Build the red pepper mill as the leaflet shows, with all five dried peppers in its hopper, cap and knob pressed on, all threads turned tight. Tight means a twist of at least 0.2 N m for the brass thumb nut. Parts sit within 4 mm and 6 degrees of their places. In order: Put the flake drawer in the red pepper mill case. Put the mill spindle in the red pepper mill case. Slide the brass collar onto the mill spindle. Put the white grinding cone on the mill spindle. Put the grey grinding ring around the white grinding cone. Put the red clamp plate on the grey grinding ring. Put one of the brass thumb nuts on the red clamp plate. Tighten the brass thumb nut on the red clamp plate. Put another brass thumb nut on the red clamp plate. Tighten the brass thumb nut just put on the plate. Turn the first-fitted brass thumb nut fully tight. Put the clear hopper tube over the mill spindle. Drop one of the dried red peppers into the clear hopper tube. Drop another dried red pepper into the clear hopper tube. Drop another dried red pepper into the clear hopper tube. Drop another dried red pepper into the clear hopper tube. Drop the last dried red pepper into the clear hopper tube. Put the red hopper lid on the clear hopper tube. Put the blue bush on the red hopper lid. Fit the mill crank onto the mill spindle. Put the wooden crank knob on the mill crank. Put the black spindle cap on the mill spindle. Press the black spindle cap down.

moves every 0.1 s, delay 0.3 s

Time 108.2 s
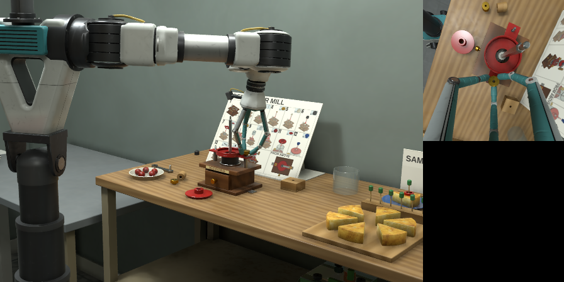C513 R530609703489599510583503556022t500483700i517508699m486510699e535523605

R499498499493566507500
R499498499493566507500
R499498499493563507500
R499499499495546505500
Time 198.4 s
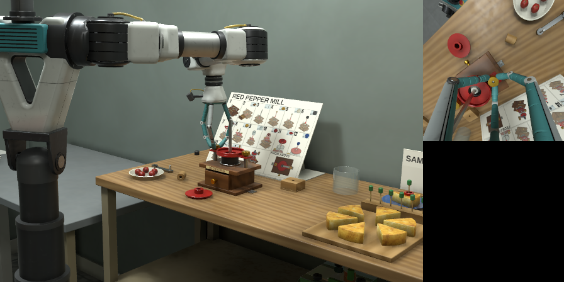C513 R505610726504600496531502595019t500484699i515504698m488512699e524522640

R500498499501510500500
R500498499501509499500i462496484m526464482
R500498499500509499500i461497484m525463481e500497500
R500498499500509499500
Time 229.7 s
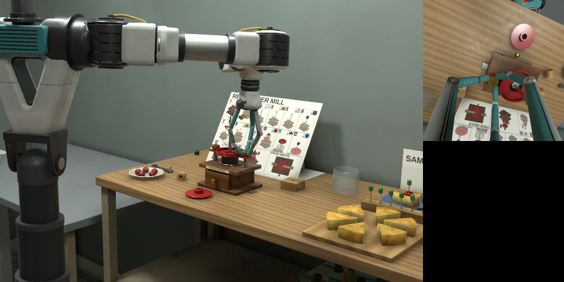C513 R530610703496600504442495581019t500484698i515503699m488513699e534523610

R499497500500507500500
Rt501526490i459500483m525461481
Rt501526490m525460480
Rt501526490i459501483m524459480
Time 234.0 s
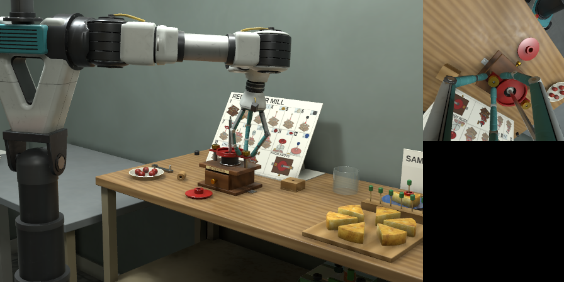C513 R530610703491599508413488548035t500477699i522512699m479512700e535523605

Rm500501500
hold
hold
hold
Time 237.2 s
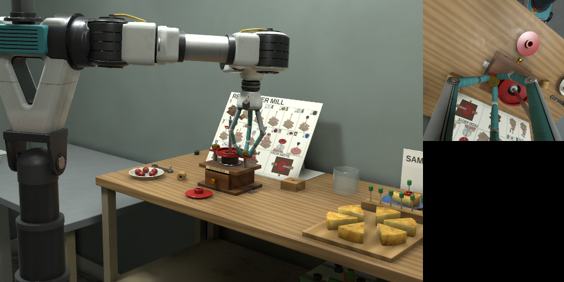C513 R530611704496600503426495568020t500484698i516505699m488511698e534523610

R497497499500510500500i460488482m527472484
R497497499500510501500
R497497499500509501500i459490482m526470484
R497497499500509501500m525469484
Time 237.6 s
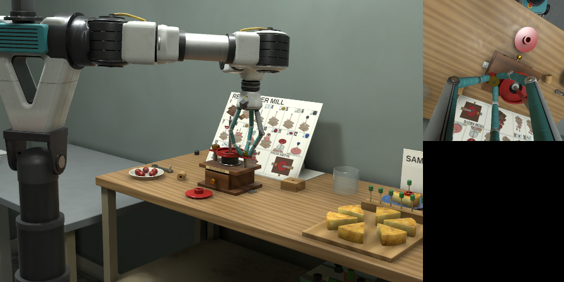C513 R531611704496600504434495575020t500485698i517504699m489512698e534523610

R497497499500510500500i458491481m524468483
R499498500500510500500t501527489i461493483m527466482
R500498500500510500500
R500498500500509500500i462496483m526464481
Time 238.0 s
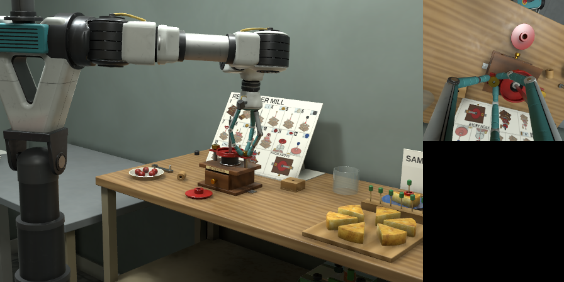C513 R530611703496600503442495581019t500485698i514503698m488513699e534523609

R500498500500507500500
Rt501527490i461497483m525462481
Rt501527490i461499484m524461481
hold
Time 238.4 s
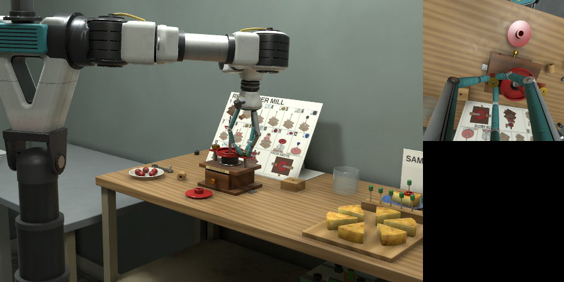C513 R530611703496600504451495587019t500485698i514502698m488513699e534523609

Rt501527490i461500484m524459481
Rt501527490i460501484m523458480
R501497500502501502500t501520493i468505489m517466486
R502497499505501506500t501516495i474505492m513472490
R503497498506509508500t501513496i480505494m510476492
R503497499504523508500t501510497i484505496m508479494
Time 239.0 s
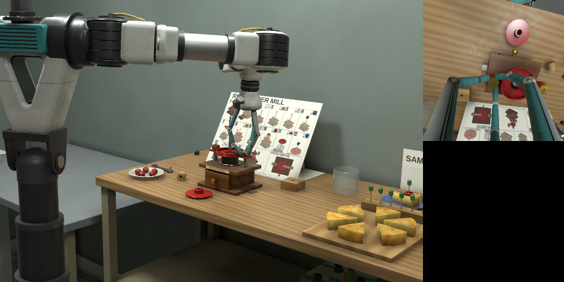C513 R530611703496600504453495588019t500485698i513503698m487513699e534523609

R502497499500537506500t501508498i486505497m507482495
R501497500497544505500t501507499i487505497m505483496e501496497
R500498500495547505500i488502496m505486496
R499498499495548505500t501507498i488500496m505489497
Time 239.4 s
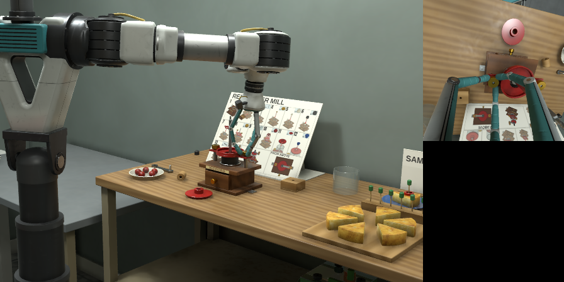C513 R530610703489599509461488591020t500484699i514504699m487514699e535523605

R499499499496540504500i491498497m505491497
R498498499497525503500t501506498m506495498
Rm505494498
Rt501505499m507498498
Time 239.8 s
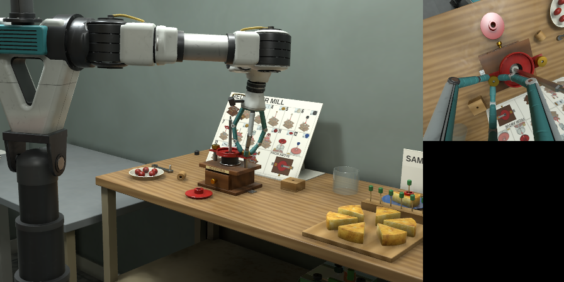C513 R530610703489599510512491599022t500483700i515510699m484507699e535522605

R499498500500502500500
Rt500504499i489500497m507498498
hold
Rt500503499i492500498m505498499
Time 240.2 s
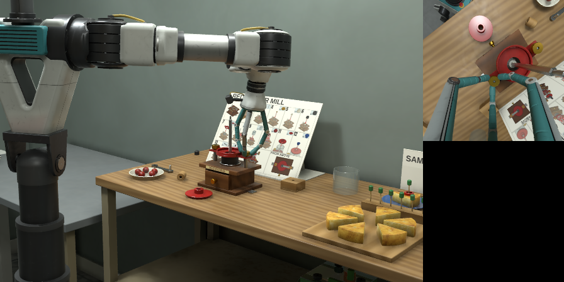C513 R530610703488599510533494594022t500484699i516509699m484507699e535522605

Rt500501500i497500500m502499500
R498497500t500499500i501500500m499500500
Rt500499500i501501500
R498495500t500498500i501502500m498501500
R499485500t500498500i502502500m498502500
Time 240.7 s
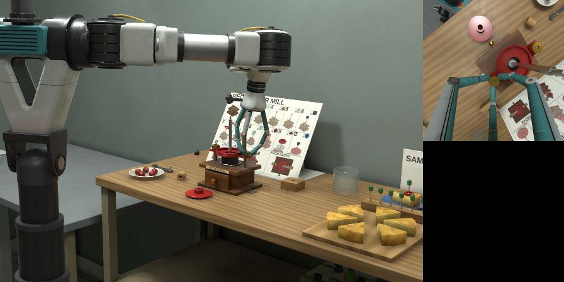C513 R530610703488599510534494594023t500483699i517508700m483507699e535522605

R499471499t500494500i504503500m496503500
R498454499i503502500m497503500
R498441498
R498432499i500501500m500502500
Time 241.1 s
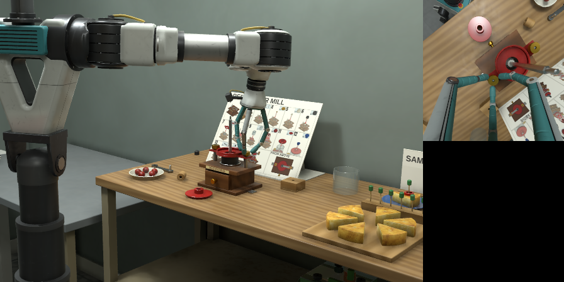C513 R530607704488599511534494594029t500480700i519510700m481509699e535522605

R498431498
R498440499
R498452499e499487503
R499470499
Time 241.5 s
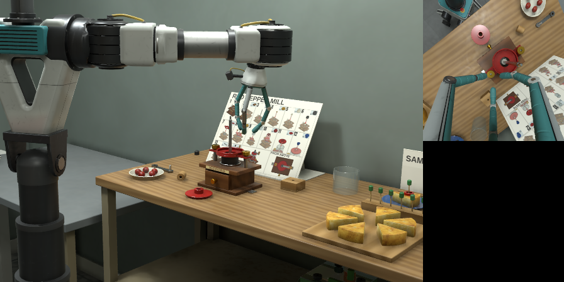C513 R530589703489599511534494594036t500475700i521512700m479512699e535519603

R499484499
hold
hold
hold
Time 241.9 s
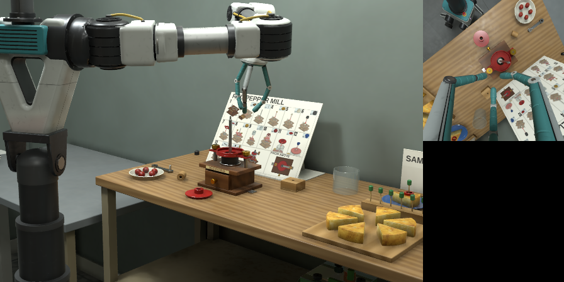C513 R530574703489599511534494594036t500475700i521512700m479512699e535514604

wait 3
R498499500
hold
hold
R498498499
hold
hold
B499498504
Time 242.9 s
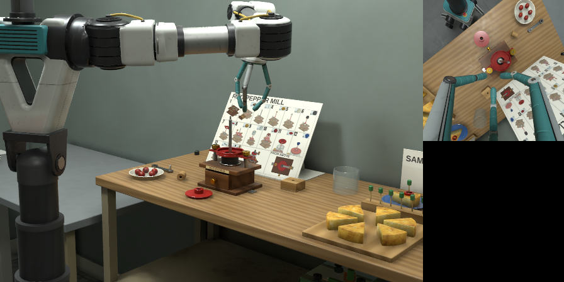C513 R530573703488599510534494594036t500475700i521512700m479512699e535514605

B496492514
B492483529
B488473544
B484465556
B482460564
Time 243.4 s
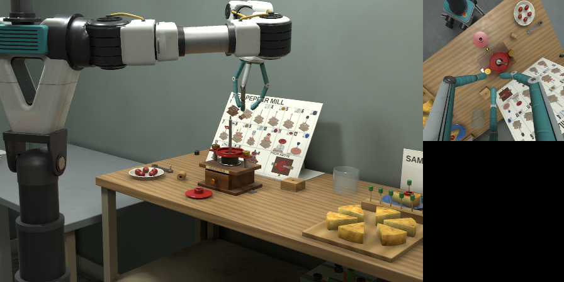C513 R528573706488599510531494595036t500475700i521512700m479512699e536514606

B482458569
B482458570
B483460567
B484464561
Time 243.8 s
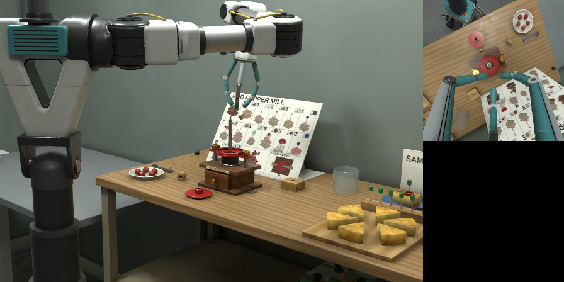C513 R523573718487599508514494599036t500475700i521512700m479512699e546514620

B486470552
B489477540
B494485526
hold
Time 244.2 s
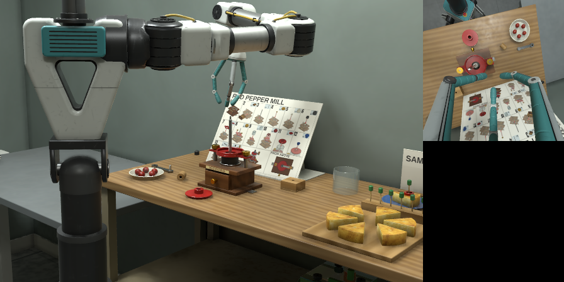C513 R513574732485599505494494600036t500475700i521512700m479512699e555514640

hold
hold
hold
hold
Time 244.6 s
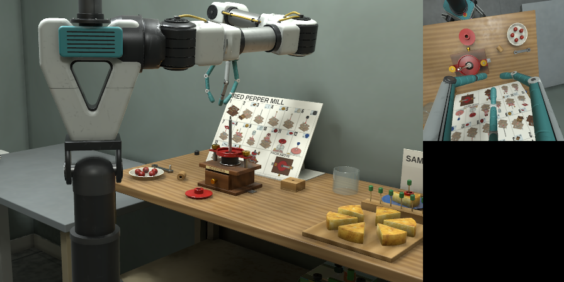C513 R509574736485599504488494599036t500475700i521512700m479512699e557514650

hold
R514504501500500500500t500498500i502501500m498501500 B500500500
R527508501500499499500t500492500i507504500m493504500
R543514502500499498500t500487500i512507500m488507500
